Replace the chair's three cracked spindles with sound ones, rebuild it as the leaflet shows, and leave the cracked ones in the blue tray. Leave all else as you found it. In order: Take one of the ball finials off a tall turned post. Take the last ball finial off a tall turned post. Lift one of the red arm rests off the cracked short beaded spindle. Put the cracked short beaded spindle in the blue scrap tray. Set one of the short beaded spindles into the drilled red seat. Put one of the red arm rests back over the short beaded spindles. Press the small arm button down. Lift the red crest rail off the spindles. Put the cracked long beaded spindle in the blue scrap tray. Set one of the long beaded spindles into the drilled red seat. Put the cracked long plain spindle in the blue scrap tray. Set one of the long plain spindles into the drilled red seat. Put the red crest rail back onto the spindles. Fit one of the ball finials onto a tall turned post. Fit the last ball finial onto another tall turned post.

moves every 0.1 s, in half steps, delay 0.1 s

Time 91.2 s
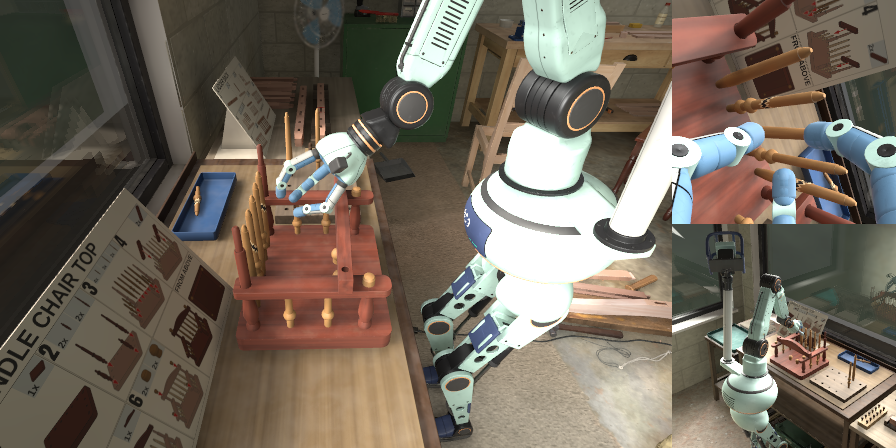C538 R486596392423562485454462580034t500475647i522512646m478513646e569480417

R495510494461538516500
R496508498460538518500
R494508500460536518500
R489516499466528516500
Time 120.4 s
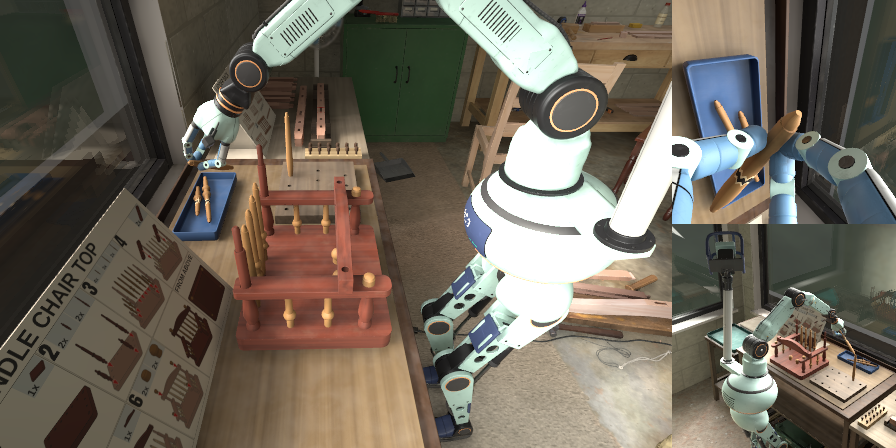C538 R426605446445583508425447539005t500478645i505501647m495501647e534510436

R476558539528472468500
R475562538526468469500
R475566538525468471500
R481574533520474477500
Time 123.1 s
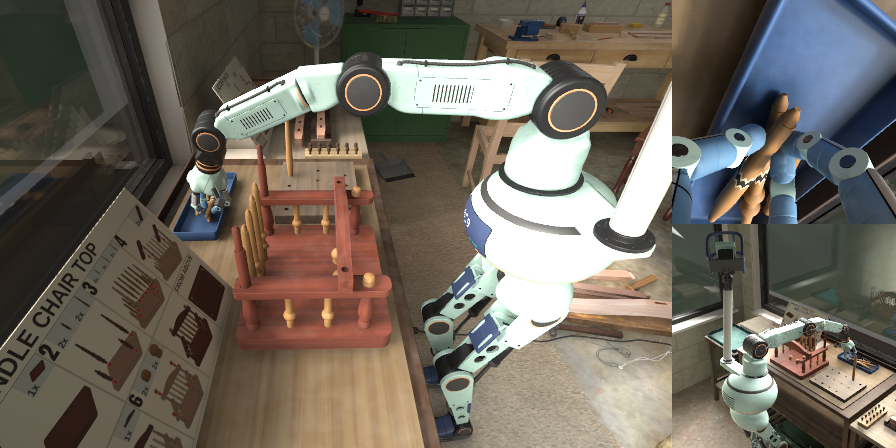C538 R419647460472594520404473495009t500476646i507502648m494502647e518559440

Rt500490500i514509499m485509499
Rt500490501i514510499m486509500
Rt500496501i511508500
Rt500501501i504504500
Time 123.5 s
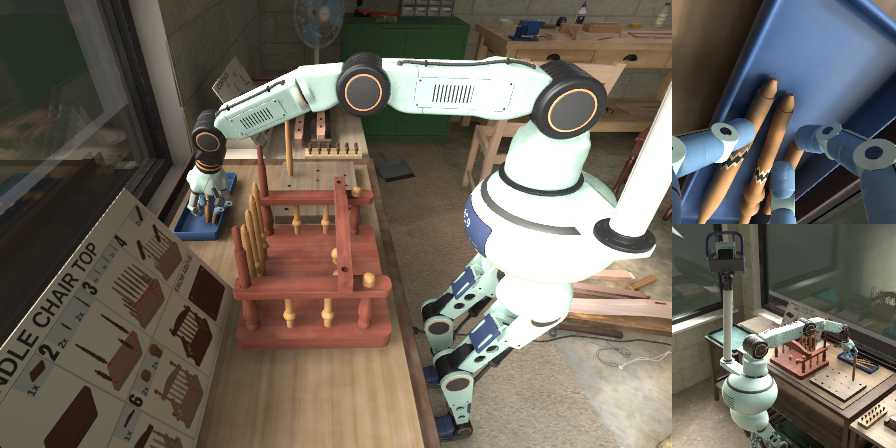C538 R419647460472594519404473495036t500467646i520511647m481510647e518559440

Ri501501500
Rt500502500m500501500
hold
hold
Rt500502500
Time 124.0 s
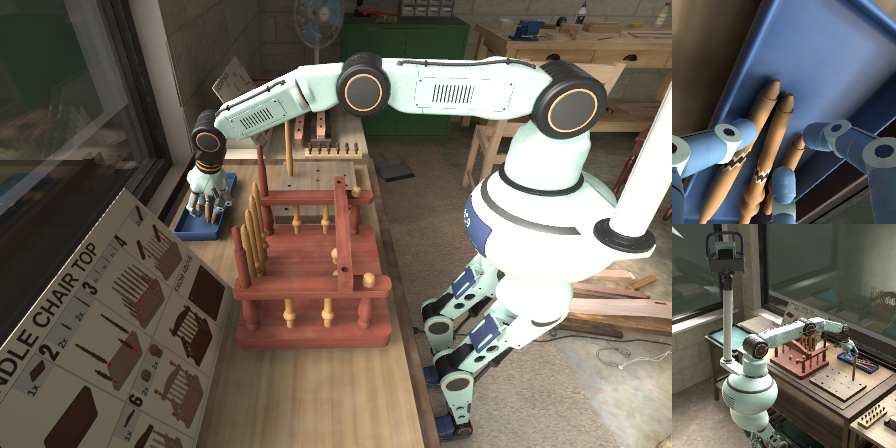C538 R419647460472594519404473495036t500470647i521512647m479512647e518559440

Rt500505500
Rt500506500
R500486500t500499500i504503500m496502500
R500462500t500497500
R503438503499498498500i504502500m496502500
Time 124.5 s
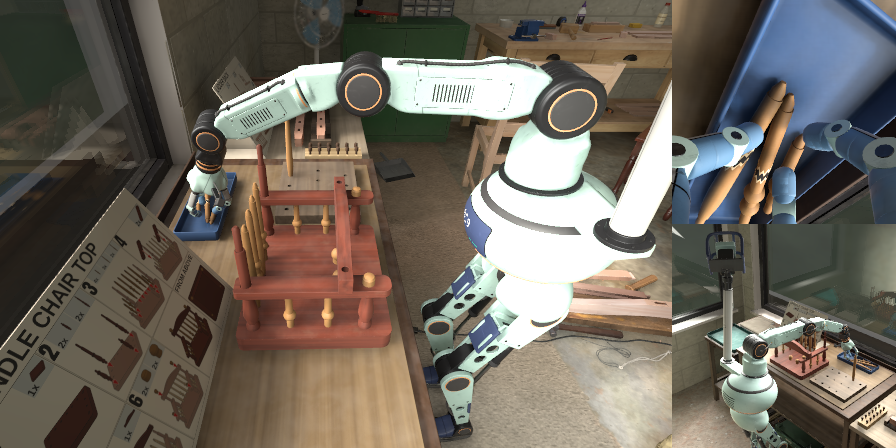C538 R419645460472594519404473495036t500473647i522513647m478513647e518556440

R508428509499494496500
R521424524501486492500
R540430542501476486500
R551430556500468482500
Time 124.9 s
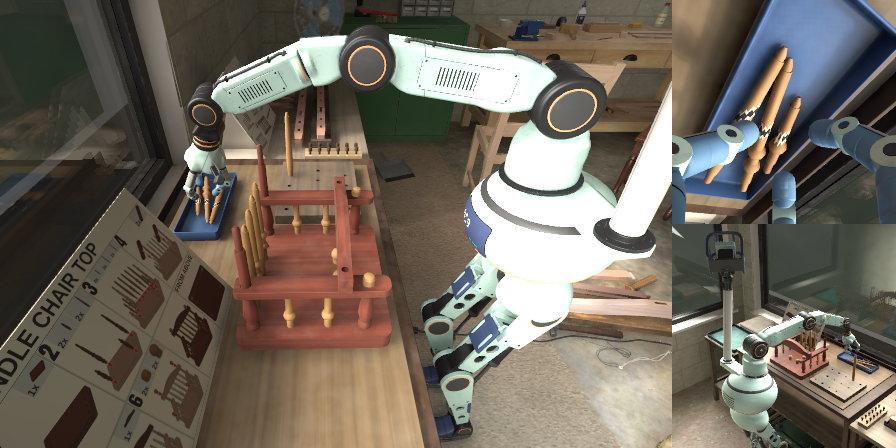C538 R423630464475595517404477487042t500471647i525514647m475514647e521541443

R557436559499464480500
R559438562498464483500
R561438561500464484500
R561438558501466486500
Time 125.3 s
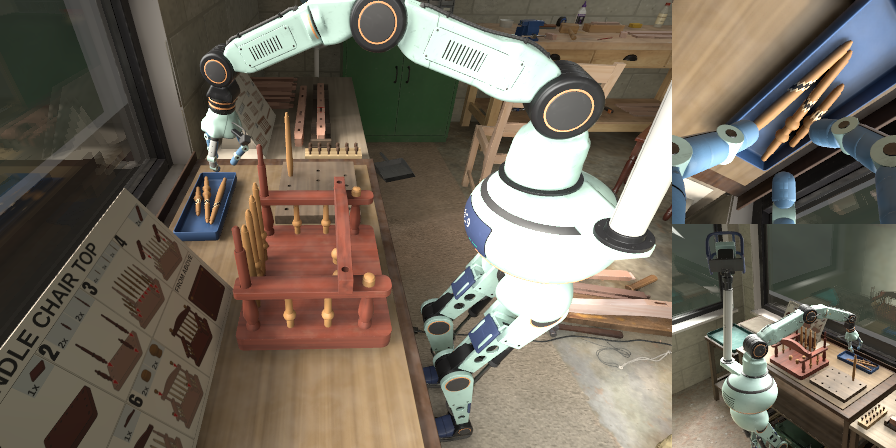C538 R436616477483598511408488462042t500471647i525514647m475514647e527526451

R563438557501466486500
R565438557499466487500
R566442554498466489500
R567442553498466489500
